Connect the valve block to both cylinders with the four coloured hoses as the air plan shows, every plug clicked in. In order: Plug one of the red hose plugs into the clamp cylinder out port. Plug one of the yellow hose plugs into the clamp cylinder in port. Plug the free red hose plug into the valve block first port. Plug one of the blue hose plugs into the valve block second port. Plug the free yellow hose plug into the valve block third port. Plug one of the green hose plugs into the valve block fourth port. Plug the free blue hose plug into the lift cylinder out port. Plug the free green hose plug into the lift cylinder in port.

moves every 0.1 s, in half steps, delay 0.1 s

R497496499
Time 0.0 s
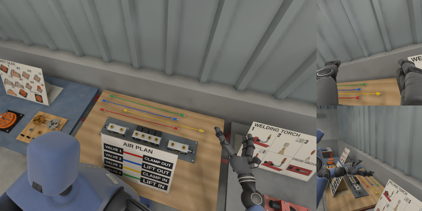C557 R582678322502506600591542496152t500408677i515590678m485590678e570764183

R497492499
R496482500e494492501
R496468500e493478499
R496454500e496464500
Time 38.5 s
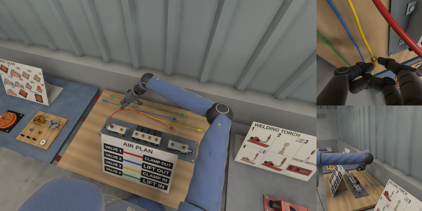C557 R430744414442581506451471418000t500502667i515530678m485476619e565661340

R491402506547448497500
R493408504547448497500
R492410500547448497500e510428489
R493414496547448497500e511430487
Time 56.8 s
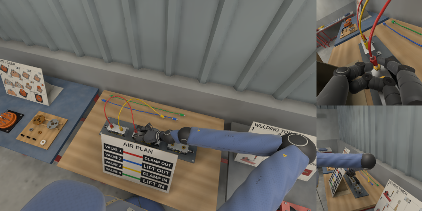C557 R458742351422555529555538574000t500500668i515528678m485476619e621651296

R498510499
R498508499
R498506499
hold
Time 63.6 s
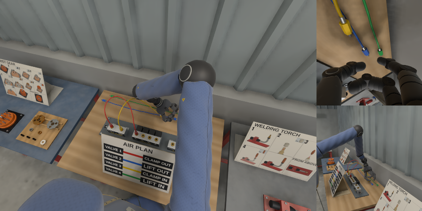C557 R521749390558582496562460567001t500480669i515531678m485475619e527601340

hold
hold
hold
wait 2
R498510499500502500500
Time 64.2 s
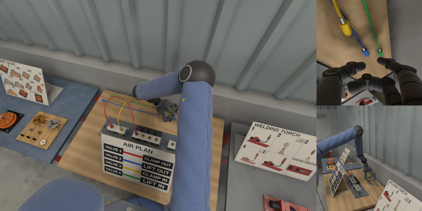C557 R521750390558582496562459567001t500480669i515531678m485475619e527602340

R500522498
R500530498502502501500
R500532500502502501500
R500534498
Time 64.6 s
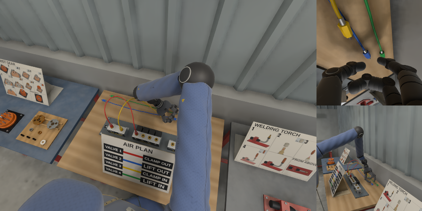C557 R521754390557582496563459566001t500480669i515531678m485475619e527605341

R498532499500502500500
R498522499
R497512497
R498502499
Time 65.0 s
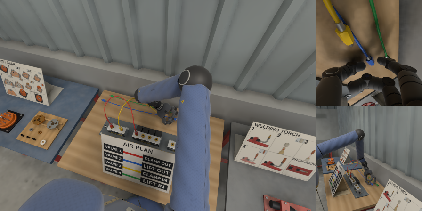C557 R521761390557582495564460565001t500480669i515531678m485475619e527611343

Rt500501498
Rt500501497
Rt500500497
Rt500512499i500490500
Rt500515498i500483495
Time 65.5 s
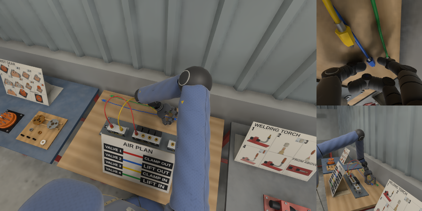C557 R521762390557582495564460565000t500481666i515531678m485475619e527611344

Rt500515498i500483495
Rt500516496i500483494
Rt500518492i500482493
Rt500520489
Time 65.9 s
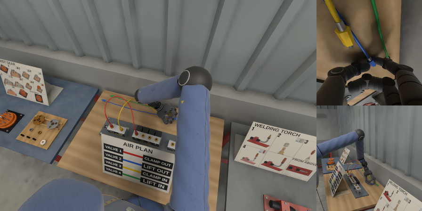C557 R521762390557582495564460565000t500492667i515522676m485475619e527611344

Rt500521488
hold
Rt500518489i500478492
Ri500476491
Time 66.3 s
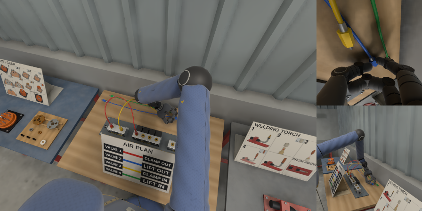C557 R521762390557582495564460565000t500497668i515526677m485475619e527611344

hold
hold
R497472497501500504500
R490444492504500509500
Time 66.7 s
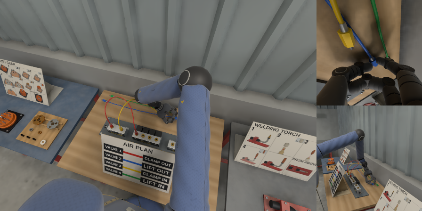C557 R521762390557582495564460565000t500498668i515526677m485475619e527611344

R472424478509500522500
R450418462513500538500
R444424455513502546500e625422430
R446444455513502548500e629444429
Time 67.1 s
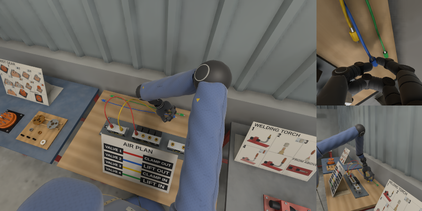C557 R515748386543590501570466563000t500498668i515526677m485475619e542597335

R444456455514502550500e643474428
R447464457514500550500
R451468458514500550500
R453470456516502552500
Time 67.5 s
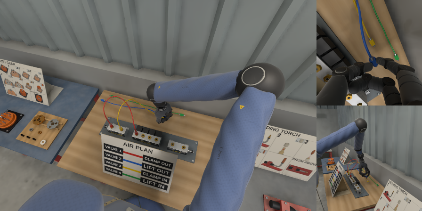C557 R503738377511599511578485560000t500498668i515526677m485475619e569589321

R453474456517502554500
R455476455515500554500
R452478452515500556500e641590410
R447478451517500556500
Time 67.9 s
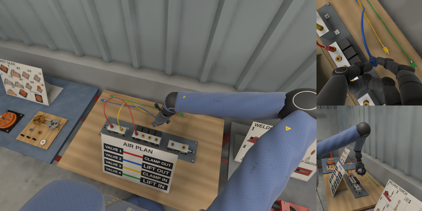C557 R493733368475594522580507559000t500498668i515526677m485475619e599599304

R440480446519500557500
R435486441518500559500
R431498440517500558500e590652428
R429512441516500550500e560644451
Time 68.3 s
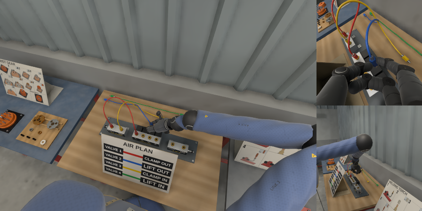C557 R481728357442574533573530561000t500498668i515526677m485475619e622621288

R442524454511500537500e536620471
R465534475506500519500e523592482
R485534489
R493522496
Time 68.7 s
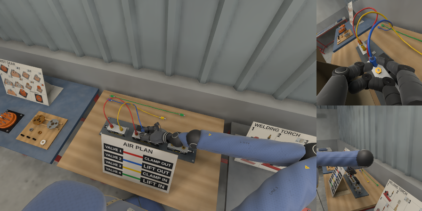C557 R469732349426555538564542564000t500498668i515526677m485475619e629643283

R495510497
hold
hold
hold
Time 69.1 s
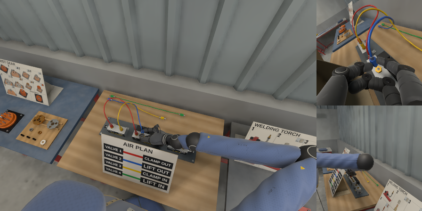C557 R469735348425554538564543564000t500498668i515526677m485475619e629647283

hold
hold
hold
hold
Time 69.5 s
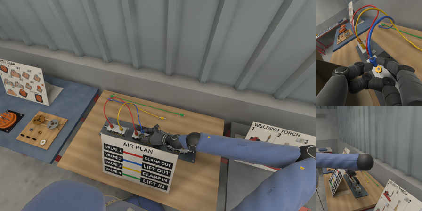C557 R469735348425554538564543564000t500498668i515526677m485475619e629647283

hold
hold
R498498499
hold
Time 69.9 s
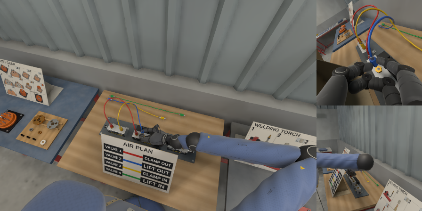C557 R469735348425554538564543564000t500498668i515526677m485475619e629647283

R498500499
R496508499505500495500
R495514497508500490500
R493518497509500488500
R496520499510500489500
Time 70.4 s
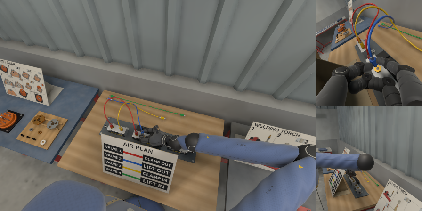C557 R469737348427556540565539566000t500498668i515526677m485475619e629648285

R496518499
R498514499
R498512499
R498510499
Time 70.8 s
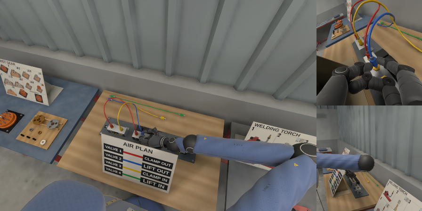C557 R468741348429557542566533567000t500498668i515526677m485475619e628651286

R496508499
R498510499e500506500
R501510498
hold
